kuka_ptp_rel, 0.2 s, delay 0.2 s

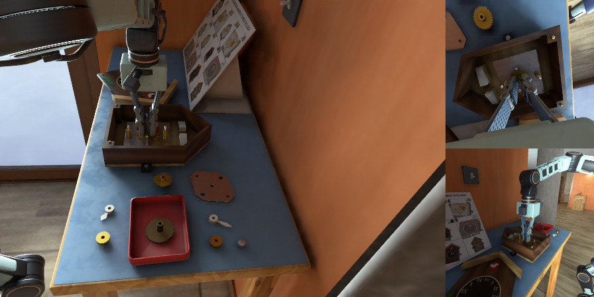R joints 16 71 70 96 -71 69 -7, 499 240 51, 0 0 -100, -98 18 0, 11. Torso joints 363. Camera 426 -377 540, 32 68 -66, 94 -32 13

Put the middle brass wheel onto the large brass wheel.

GRIP(24.7)
